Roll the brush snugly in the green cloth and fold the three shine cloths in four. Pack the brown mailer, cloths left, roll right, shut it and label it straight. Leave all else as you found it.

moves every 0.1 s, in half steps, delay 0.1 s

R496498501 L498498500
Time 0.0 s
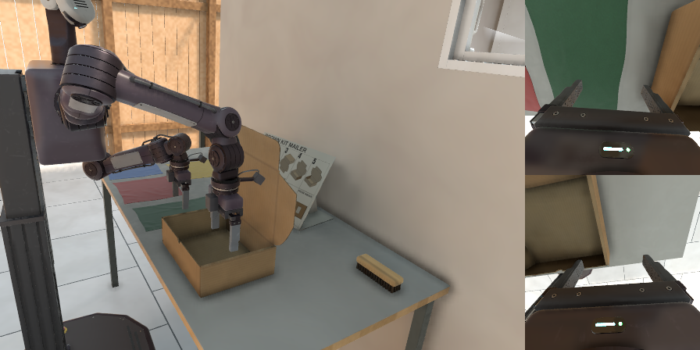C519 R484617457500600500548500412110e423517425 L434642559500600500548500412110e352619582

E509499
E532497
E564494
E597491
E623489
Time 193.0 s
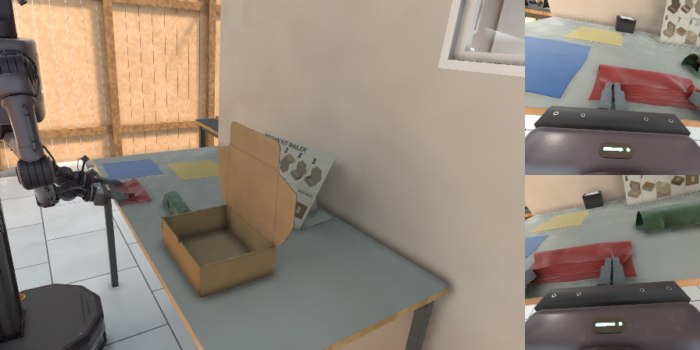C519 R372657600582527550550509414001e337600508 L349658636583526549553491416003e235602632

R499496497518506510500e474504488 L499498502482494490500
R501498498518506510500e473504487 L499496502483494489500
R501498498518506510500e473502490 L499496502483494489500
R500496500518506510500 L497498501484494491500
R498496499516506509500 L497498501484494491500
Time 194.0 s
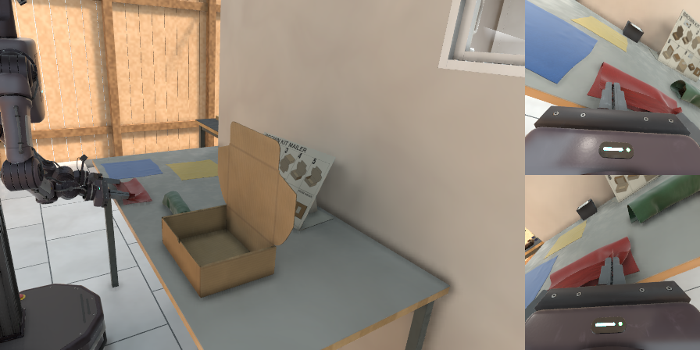C519 R372657600582527550538537416001e331600505 L349657637582527550557463426002e234601629

hold
hold
hold
R500500500 L500500500
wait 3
L497500501
R499500497 L496500503
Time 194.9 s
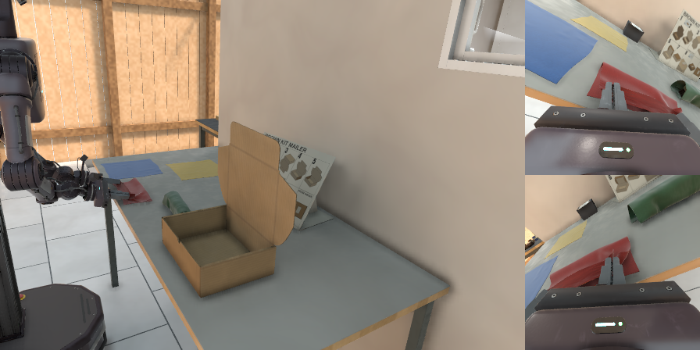C519 R372657600582527550539537416001e331600505 L350657637582527550557463426002e234601629

R500500496 L495498504
R501498494 L495498504
R500498496
hold
hold
R499500497500502500524 L496500503500500500523
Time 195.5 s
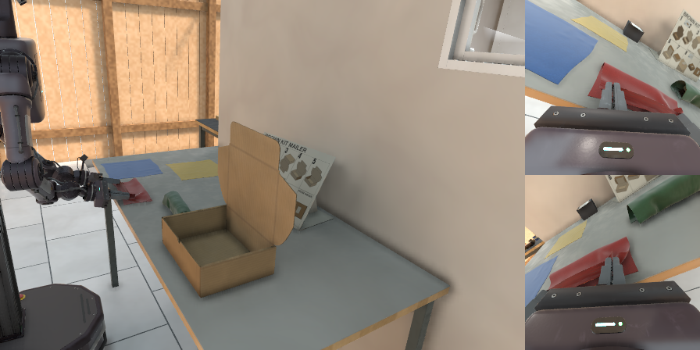C519 R373657600582527550539538416001e331600504 L349657637583527550556463426002e234601630

hold
hold
R498498499
hold
hold
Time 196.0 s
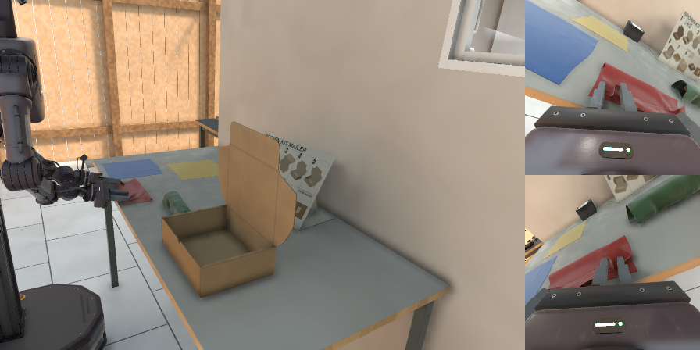C519 R373657599583527550538537416025e331600504 L349657637583527550556463426025e233601630

hold
hold
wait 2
R489490494 L489490494
R482482490498498499500e488494480 L481482489
R485480490491494500500e488490473 L484478491503502506500
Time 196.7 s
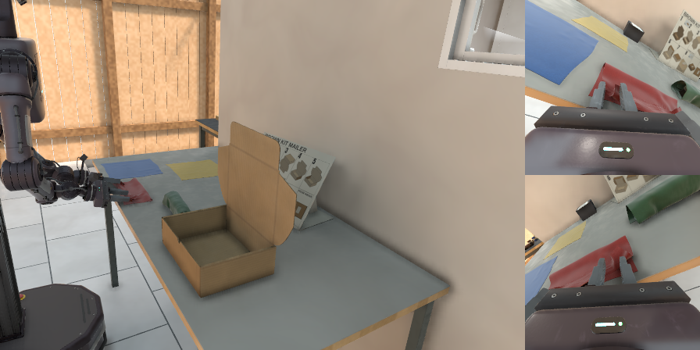C519 R371656599582527550539537416025e330600503 L348656637583527550556463426025e232600630

R492480493484494500500 L491478495506506515500
R497478496478492502500 L496478498508510523500
R498478499473490504500 L499480502509510525500
R500478500470490504500 L499478502511510526500
R501478498471490503500 L497478501510510528500
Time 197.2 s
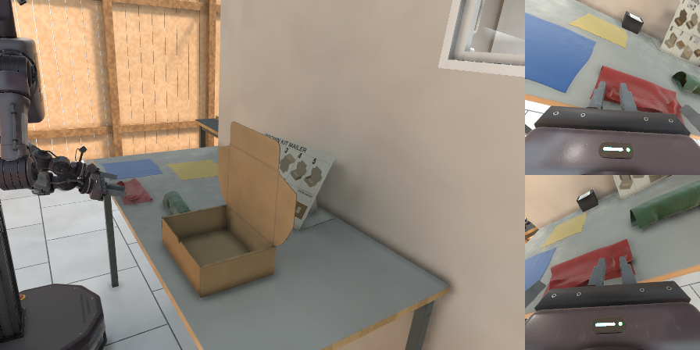C519 R370650597578539549544522413025e333596496 L346650636580538546556478420025e228598635

R499480497473492504500 L497480501509510525500
R498484499476492503500 L497484501508508523500e505502512
R500486500478492502500 L499486502507506520500
R500488500483494502500 L500488504507506517500
R500492500490498501500 L499492502503504511500
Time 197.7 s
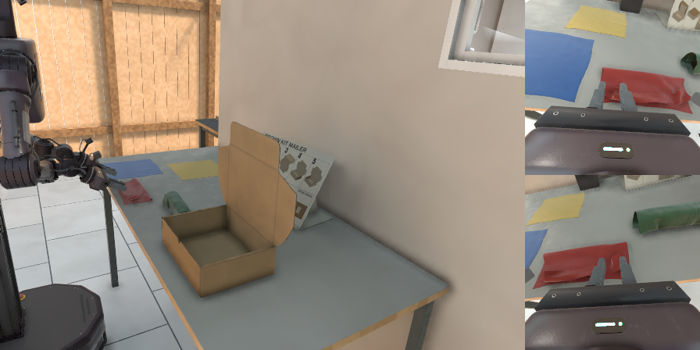C519 R370646597573552545551502414025e336594495 L346646637573552543552497415025e229598637

hold
R498498499500500500500
hold
R500498500499500502500 L500500500500500500500
R505498503496500507500 L504498502497500505500
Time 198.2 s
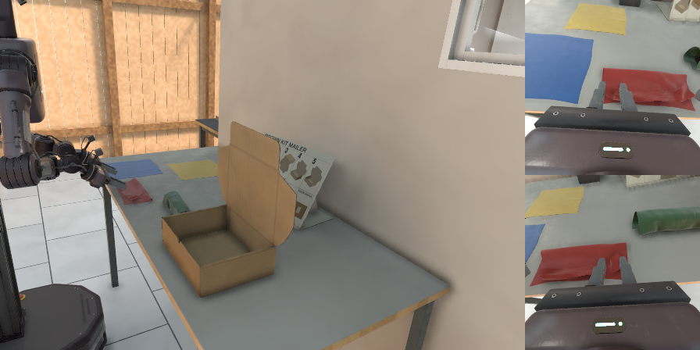C519 R371645597572554544552500414025e336594495 L346645637572554543551499414025e229598637

R509496505493500512497 L508496502493500512497
R508496507490500515500 L511496501490500518500
R510498507488500518500 L512496500489500519500
R513500509489500521500 L511498501488500518496
R514498508488500523496 L512500502487500520497
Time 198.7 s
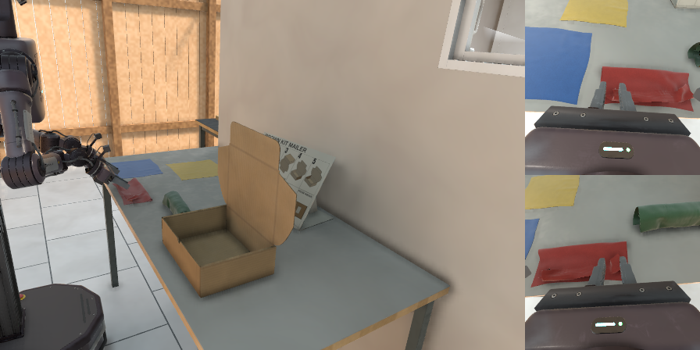C519 R373645598565565539552500414023e338594496 L349645637565565539551500414022e233600635

R513500509485500524500 L514500503488500523500
R515500510485500524500 L512500502487498525500
R516500513486500526500 L512502502486498526500
R517500511484500525496 L515502501483500527496
R516502509484500525500 L514504503483500527500
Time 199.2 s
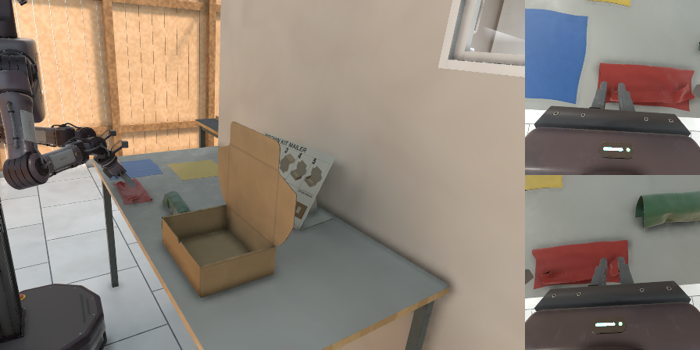C519 R379645602546584528551500414015e333598501 L353645638546584529552501415016e249606629

R518506510483500527500 L516504500484500525500e599510540
R519510511483500527500 L520506497482502524500e597498610
R522510514485500524500 L515510506484500525500e576488612
R512506511491500516500 L505510512492498519500e534488559
Le497496514
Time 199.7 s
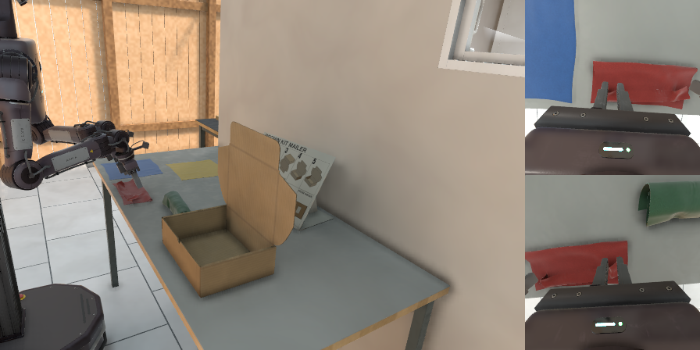C519 R384647605524596514551500414015e321606523 L359647639525596515552500414015e269605647

hold
Le481502497
R505506503495500504500 L503504499494500506500
R517516511489500517500 L510514503489500517500
R516514513490500518500 L511514501489500517500e520504477
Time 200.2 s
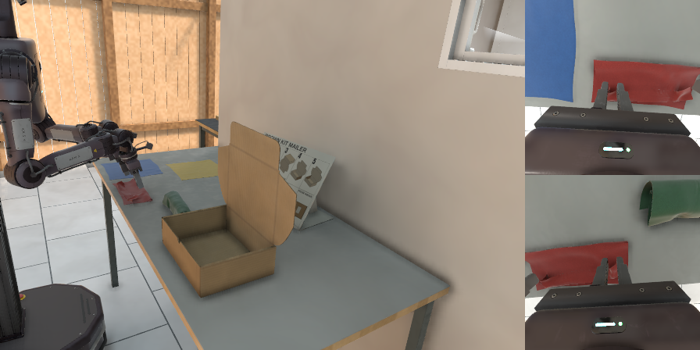C519 R385649605520597511551499414015e322607528 L359648638520597512552500414015e269605645

L506506501e497504485
Le485502490
Le484502491
Le487502491
R500502500499500502500 L500500500499500502500e490502490
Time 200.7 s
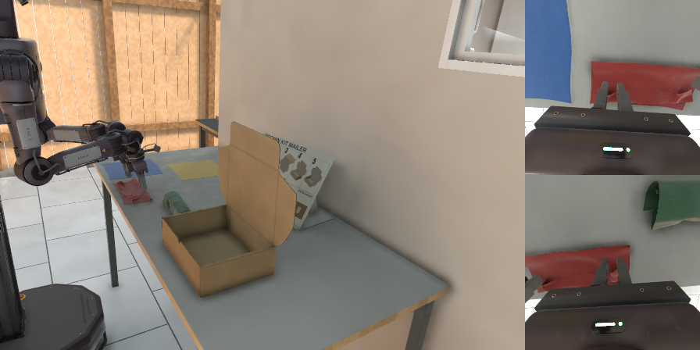C519 R386650606514599508551500414015e322607531 L360650638515599509552500414015e266606643

R505510503495500509500 L502510501495500509500
R505518503489500517500 L503520499491500516500
R501524503489500517500 L501526498490500515500
R497528501493500512500 L498528499492500511500
R496530498496500507500 L495532497495500509500
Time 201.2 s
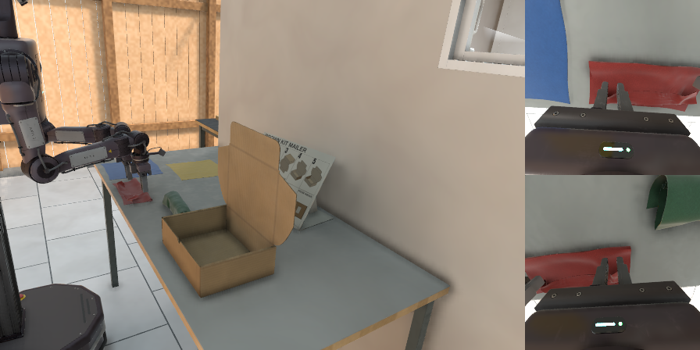C519 R387655607503600502551500414015e325607539 L360655639504600503552500415015e270607637

R495530497497500505500 L496532498497500505500
R496520498 L498520499498500504500
L498506499
R500500500500500500497
hold
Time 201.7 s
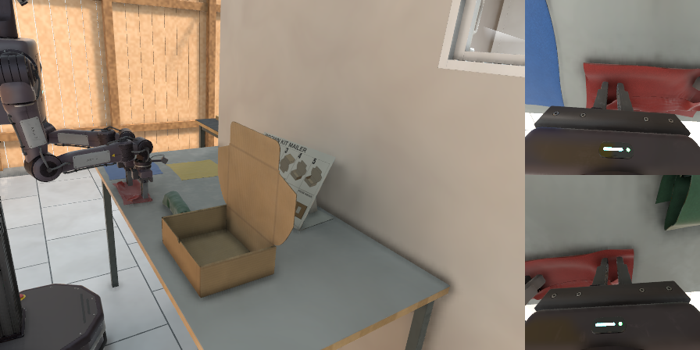C519 R387660607500600500551500414015e325606541 L360660638500600500552500414015e272607634

hold
R498498499500500500496
hold
R498498499500500500503
hold
hold
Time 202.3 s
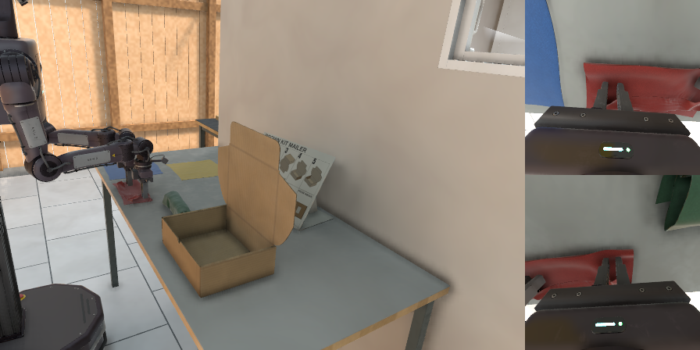C519 R387660607500600500551500414011e325606541 L360660638500600500552500414015e272607634

R491498495 L493498496
R484498491501500498500 L488498493
R482500488 L482498490
R480500487 L482498490
R479500489 L482500490
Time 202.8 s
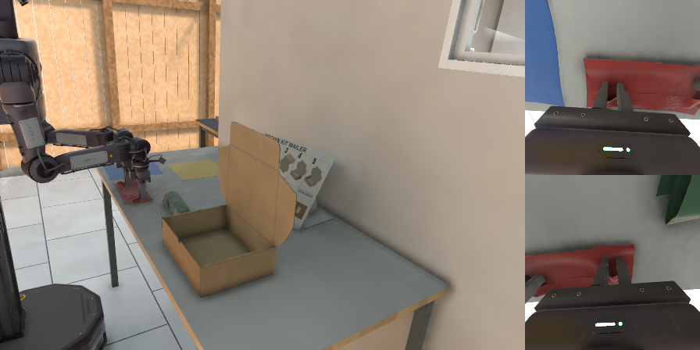C519 R384660605500600500551500414014e322607537 L357660637500600500552500414015e269607635

R476500489 L482500490
R476498489 L481500489
R475500487501500498500 L479498489501502498497
R476500485 L479498489
R475500484502500496500 L481500489502500496500
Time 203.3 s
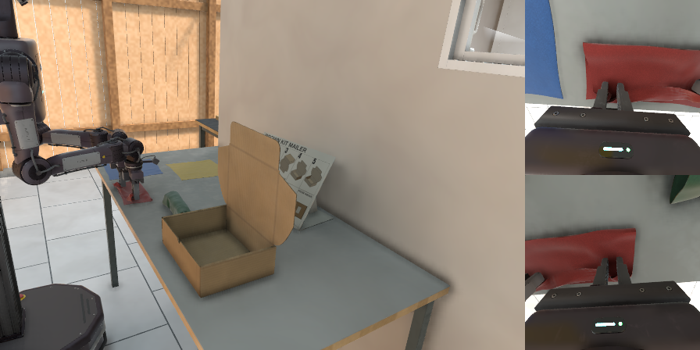C519 R378660602501600500551500414014e318607532 L353660634501600501551500414015e263607635

R474498486 L481500489
R472498485502500496500 L478498490502500496500
R472500485502500496500 L478498490502500496500
R471500482502500496500 L477500488502500496500
R471498482505500496500 L477500488503500495500
